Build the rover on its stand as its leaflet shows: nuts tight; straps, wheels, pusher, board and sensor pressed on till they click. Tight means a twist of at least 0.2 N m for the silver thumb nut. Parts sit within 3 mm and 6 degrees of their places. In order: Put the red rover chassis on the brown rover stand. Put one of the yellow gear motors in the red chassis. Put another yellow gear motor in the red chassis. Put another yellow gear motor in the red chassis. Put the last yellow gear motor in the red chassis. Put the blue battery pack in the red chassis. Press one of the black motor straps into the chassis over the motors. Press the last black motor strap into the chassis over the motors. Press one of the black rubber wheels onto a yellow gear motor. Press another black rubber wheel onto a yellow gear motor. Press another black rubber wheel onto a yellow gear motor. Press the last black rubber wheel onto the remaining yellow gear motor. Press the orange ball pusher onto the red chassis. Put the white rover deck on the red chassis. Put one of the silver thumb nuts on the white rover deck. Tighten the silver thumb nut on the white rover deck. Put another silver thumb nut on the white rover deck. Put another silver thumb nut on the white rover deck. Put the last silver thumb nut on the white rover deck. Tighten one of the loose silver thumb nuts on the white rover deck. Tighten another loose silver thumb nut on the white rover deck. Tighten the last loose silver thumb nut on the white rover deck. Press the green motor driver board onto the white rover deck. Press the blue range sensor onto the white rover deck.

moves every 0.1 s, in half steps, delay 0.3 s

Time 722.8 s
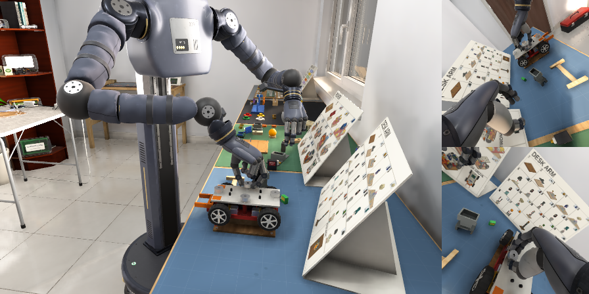C519 R516590436500600500597500475016t516533623i524564625m506564624r490543556l478542551e412533432 L556580498500600500507500600037t514480625i523427625m507427625r490460566l479461559e556539601

R503504499499612502500
R503502499498610503500e596538566
R503502499500610504500
R501502498501594503500
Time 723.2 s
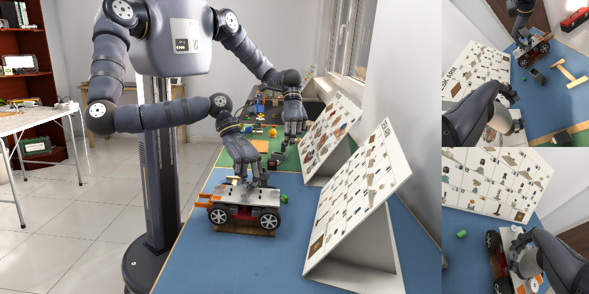C519 R516590436502600501550500413016t515532623i524563625m506564624r490543556l478542551e421547445 L556580499500600500507500600037t514480625i523427625m507427625r490460566l479461559e556539601

R500504500501550503500
R500502500500516504500t504521493i498493498m500492497
hold
hold
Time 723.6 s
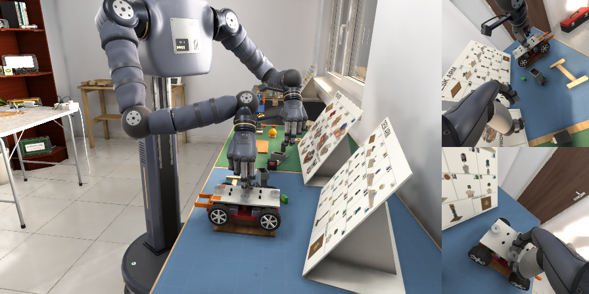C519 R517590436502600500481500402016t514532623i524562624m506564624r490543556l478542551e440554459 L556580499500600500507500600037t514480625i523427625m507427625r490460566l479461559e556539601

hold
hold
Rt504520493
hold
Rt504519493
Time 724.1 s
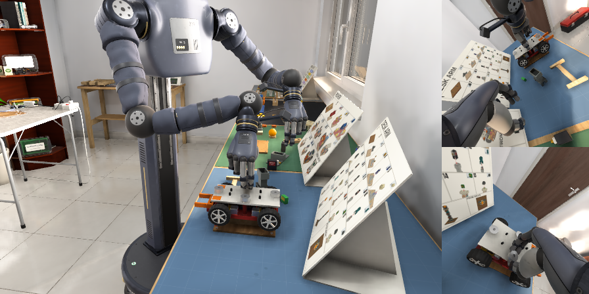C519 R517590436501600500478500403017t515532623i523563625m506564624r490543556l478542551e442554460 L556580499500600500507500600037t514480625i523427625m507427625r490460566l479461559e556539601

hold
Rt503515495i499494498m499494498
R500504500502498501500t501505499i500498500m500498500
R500502500502496501500t500499500i500501500m500501500
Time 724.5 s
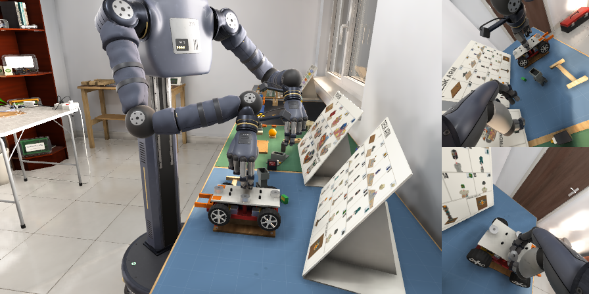C519 R517590436501600500478500403017t515532624i523563625m506564624r490543556l478542551e442554460 L556580498500600500507500600037t514480625i523427625m507427625r490460566l479461559e556539601

R498500499501490503500t500498500i500502500m501502500
R500500500501478503500t500497500i500504500m500504500
R500500500502444501500t500497500i500505500m500505500e451490461
R497500501502410501500t500492500i500506500m500506500r500498503l501498503
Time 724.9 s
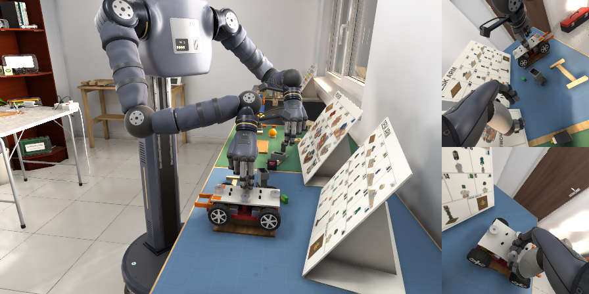C519 R517589436501600500481500402021t515529624i523564625m506565625r490543556l478542551e441554459 L556580498500600500507500600037t514480625i523427625m507427625r490460566l479461559e556539601

R494500501500394500500t500493500i500505500r500497504l500499503
R494500501500390500500r500498507l500499504e410458433
R497500501502390501500l500499502
R498500499503392499500m500501501r500499503l501498504
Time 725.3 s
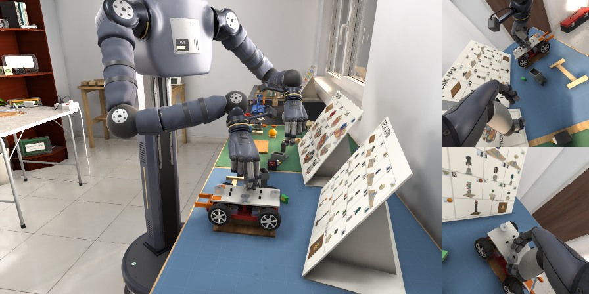C519 R517589436500600500538500408034t515522624i523571625m506571625r490541559l478541553e427550449 L556580498500600500507500600037t514480625i523427625m507427625r490460566l479461559e556539601

R497500501503398499500r500500502
R498500499503402499500r500500502l501499503e482424437
R499498497503410499500r500500502
R500498496501418498500l500500501
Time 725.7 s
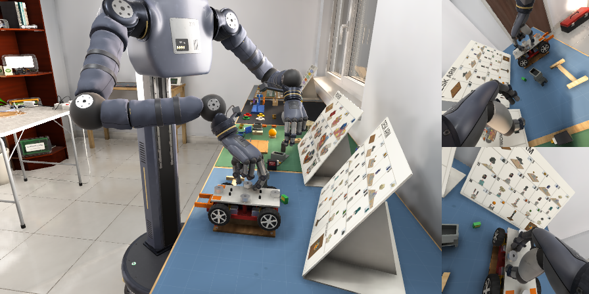C519 R516590436499600499589501455037t515521624i524572625m506573625r490540564l478539557e415541438 L556580498500600500507500600037t514480625i523427625m507427625r490460566l479461559e556539601

R501500498501422498500r500500501e528444466
R499498497503422499500e541450471
R501498494502420501500
R503498499503416499500
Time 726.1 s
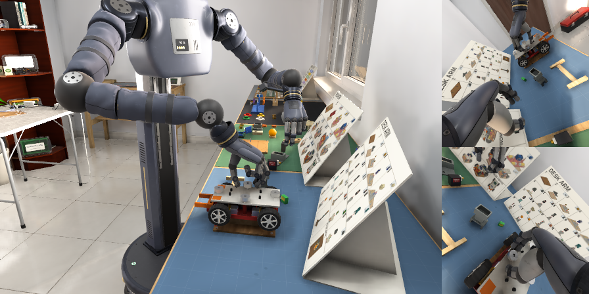C519 R516590436499600499598501519037t515521624i524572625m506573626r490540566l479539559e414527428 L556580498500600500507500600037t514480625i523427625m507427625r490460566l479461559e556540601

R503498502503406499500l500500501
R503498499500396500500
R503498499500392500500
R504498500500392500500e615482526
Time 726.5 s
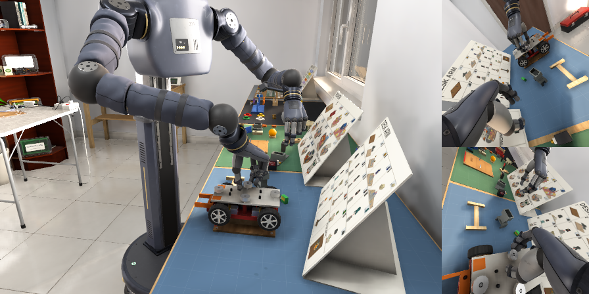C519 R516590435500600500562500579037t515521624i524572625m506573626r490540566l478539559e429522425 L556580498500600500507500600037t514480625i523427625m507427625r490460566l479461559e556539601

R503500502499390502500
R502498501499390502500
R502498501498392503500
R500498500498402503500e574478541
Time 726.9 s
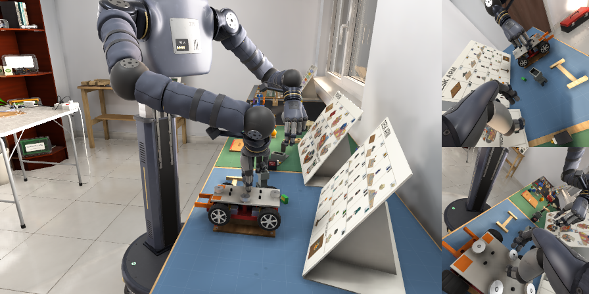C519 R517590435501600500484500599037t515521624i524572625m506573626r490540566l478539560e452519431 L556580498500600500507500600037t514480625i523427625m507427625r490460566l479461559e556539601

R500502500499434502500
R499504497497466501500
hold
hold
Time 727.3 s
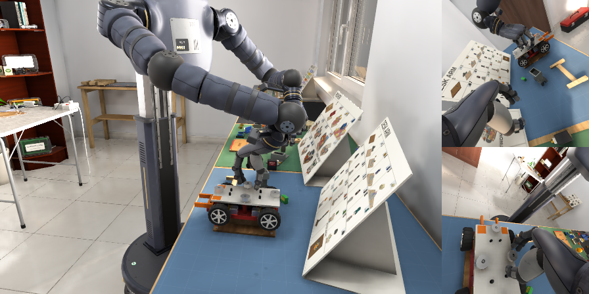C519 R517589436500600501428500570037t515521624i524572625m506573626r490540566l478539560e466516438 L556580498500600500507500600037t514480625i523427625m507427625r490460566l479461559e556539601

hold
hold
hold
hold
Rt500507501i500493501m500491500
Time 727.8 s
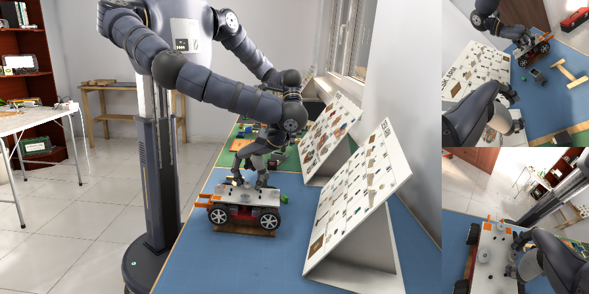C519 R517590435500600500422500563037t515521624i524572625m506573626r490540566l478539560e468516439 L556580498500600500507500600037t514480625i523427625m507427625r490460566l479461559e556539601

R500498500t500511501i500489501m500488500
Ri500493500m500494500
R500500500500502500500i500495499m500499499
R501500498500508500500t500502499i500496499m500496499
R501500498500514500500t501505498i499494499m500494498r500500498l501501498
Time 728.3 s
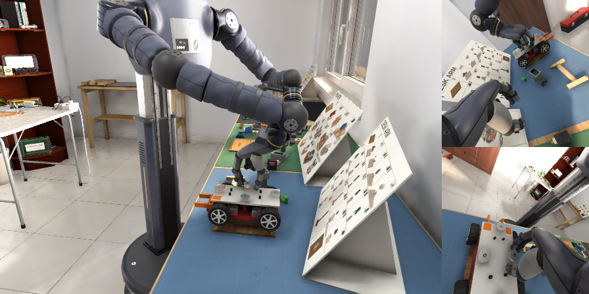C519 R517590435500600500422500563026t515526625i524567626m506566626r490540566l478539560e468516439 L556580498500600500507500600037t514480625i523427625m507427625r490460566l479461559e556539601

R501500498500530500500t501509497i499492498m499492498r500500497
R500500500500550500500t501509497m499492497l501501497
R500500500501576498500r500500497l501500497e450510467
R499500497501596498500t501509497r500500497
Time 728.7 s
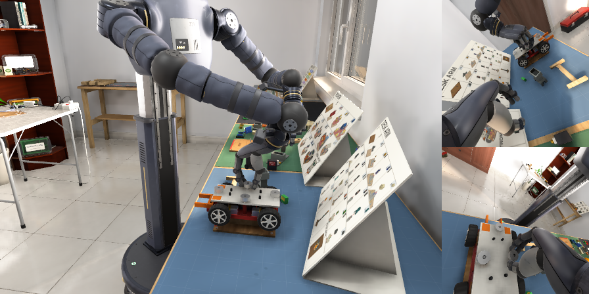C519 R517590435500600500426500567019t515531624i524564626m507565626r490540566l478539559e468516439 L556580498500600500507500600037t514480625i523427625m507427625r490460566l479461559e556539601

R499500497500604500500t501510497i498492498r500500497l500500498
R499500497500606500500t501511497r500500497l500500498
R498500499499608497500i498491497m500493497l500500498e385514465
R498500499499606497500r500501497l500501498
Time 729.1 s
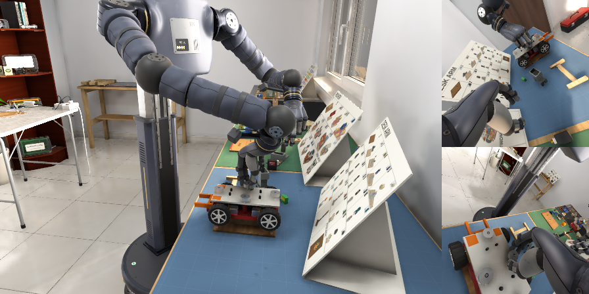C519 R517590435500600500471500596017t515531624i525563626m506564626r490540562l479539556e457518433 L556580498500600500507500600037t514480625i523427625m507427625r490460566l479461559e556539601

R498500499501602498500l500501498
R499500497501598498500i498492498l500501498
R499500497498590499500e432488489
R498502499498578499500m500494498r500501499l500501499
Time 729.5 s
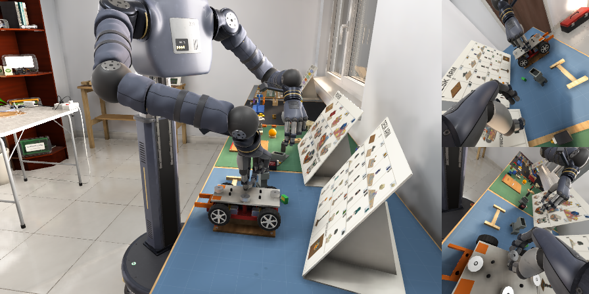C519 R516590436499600500548501588017t515531624i524563626m506563625r490540559l479540553e434522426 L556580498500600500507500600037t514480625i523427625m507427625r490460566l479461559e556539601

R498502499499572497500e460506504
R499502502500570500500
R499502502500570500500r499501499
R500502500500572500500
